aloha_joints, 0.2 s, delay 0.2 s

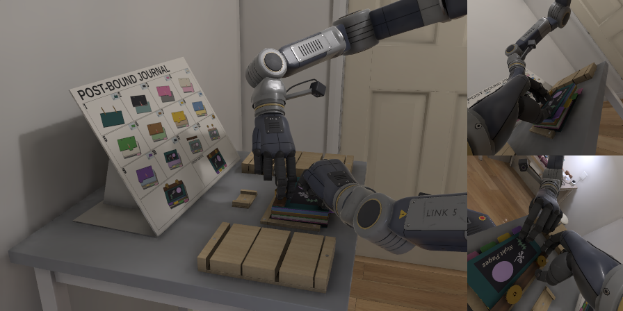R joints 17 70 -94 69 108 -62 -69, 445 40 61, 0 0 -100, -37 93 0, 42, tips 15 18 124, 24 75 126, 7 75 125, -10 40 66, -21 39 59. L joints 92 48 -140 101 -5 23 34, 369 48 55, 39 -60 -70, -39 58 -72, 10, tips 15 -35 123, 23 -61 125, 6 -60 125, -10 -40 66, -21 -39 60. Torso joints 600. Base. Camera 280 813 414, 30 -89 -34, -95 -31 -3
[1.611, 0.838, -2.435, 1.760, -0.095, 0.395, 0.592, 0.11, 0.015, -0.035, 0.123, 0.023, -0.061, 0.125, 0.006, -0.060, 0.125, -0.010, -0.040, 0.066, -0.021, -0.039, 0.060, 0.301, 1.221, -1.648, 1.212, 1.877, -1.080, -1.206, 0.44, 0.015, 0.018, 0.124, 0.024, 0.075, 0.126, 0.007, 0.075, 0.125, -0.010, 0.040, 0.066, -0.021, 0.039, 0.059, 0.600, 0.000, 0.000, 0.000]

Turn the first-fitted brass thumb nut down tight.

[1.608, 0.832, -2.440, 1.738, -0.099, 0.395, 0.589, 0.40, 0.016, -0.008, 0.126, 0.024, -0.060, 0.126, 0.006, -0.061, 0.126, -0.010, -0.040, 0.066, -0.021, -0.039, 0.060, 0.294, 1.216, -1.669, 1.193, 1.891, -1.060, -1.227, 0.36, 0.015, 0.023, 0.124, 0.024, 0.069, 0.126, 0.007, 0.070, 0.125, -0.010, 0.040, 0.066, -0.021, 0.039, 0.059, 0.601, 0.000, 0.000, 0.000]
